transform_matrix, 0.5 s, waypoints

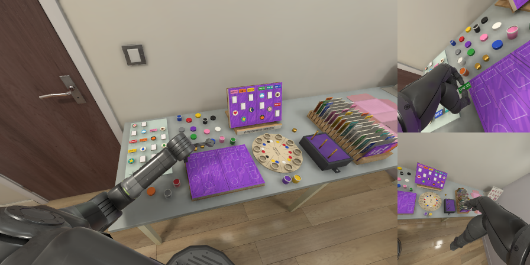R 364 -319 583, 0 0 -100, 100 0 0, 96, tips 15 -12 123, 21 106 124, 4 106 125, -13 107 122, -28 104 102. L 446 236 45, -2 0 -100, -85 -53 2, 5, tips 18 -32 106, 18 -60 108, 6 -43 69, -10 -41 61, -21 -40 55. Base. Head 20 46. Camera 74 27 643, 64 24 -72, 35 -94 -1
right matrix: -0.003 1.000 0.003 0.364 1.000 0.003 -0.002 -0.319 -0.002 0.003 -1.000 0.583; gripper: 0.096; thumb: 0.015 -0.012 0.123; index: 0.021 0.106 0.124; middle: 0.004 0.106 0.125; ring: -0.013 0.107 0.122; little: -0.028 0.104 0.102
left matrix: 0.532 -0.847 -0.020 0.446 -0.847 -0.532 -0.002 0.236 -0.009 0.018 -1.000 0.045; gripper: 0.005; thumb: 0.018 -0.032 0.106; index: 0.018 -0.060 0.108; middle: 0.006 -0.043 0.069; ring: -0.010 -0.041 0.061; little: -0.021 -0.040 0.055
base: 0.000 0.000 0.000
head: 0.354 0.795

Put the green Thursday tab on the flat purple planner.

right matrix: -0.002 1.000 0.000 0.364 1.000 0.002 0.002 -0.319 0.002 0.000 -1.000 0.583
left matrix: 0.527 -0.850 -0.015 0.519 -0.850 -0.527 -0.009 0.132 0.000 0.017 -1.000 0.044; gripper: 0.002; thumb: 0.018 -0.034 0.105; index: 0.019 -0.057 0.107; ring: -0.010 -0.041 0.062
